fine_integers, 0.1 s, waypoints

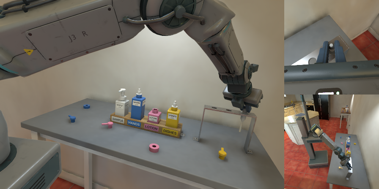R 474 -701 181, 54 -54 -64, -71 -70 0, 12. Base. Camera -173 -338 367, 96 7 -26, 9 -99 8
47399,-70134,18139,23842,-9982,11182,1241,0,0,0

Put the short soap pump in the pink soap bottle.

47396,-70103,18126,23900,-9896,11203,38,66,-1,-4
